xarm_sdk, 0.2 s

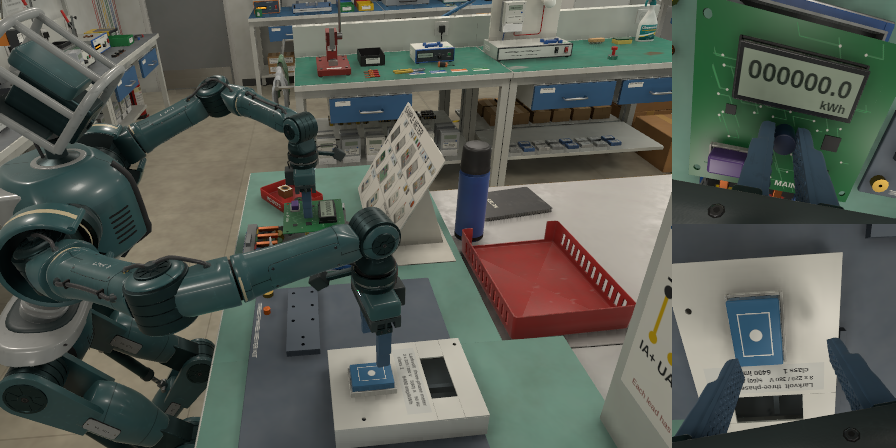R 565 -413 119, 0 0 -100, -7 100 0, 70. L 517 58 119, 0 0 -100, -12 -99 0, 17. Base. Camera 418 -1020 710, 13 85 -51, 98 -18 -5
right.set_servo_cartesian([564.7, -413.4, 118.6, 179.8, -0.1, -176.2])
right.set_gripper_position(544)
left.set_servo_cartesian([516.5, 57.5, 119.1, -179.8, -0.2, -6.7])
left.set_gripper_position(129)
base.move(0.0, 0.0, 0.0)

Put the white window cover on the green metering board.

right.set_servo_cartesian([572.1, -439.3, 116.6, 179.8, -0.1, -184.7])
left.set_servo_cartesian([516.6, 57.8, 119.6, -179.8, -0.2, -6.6])
left.set_gripper_position(0)
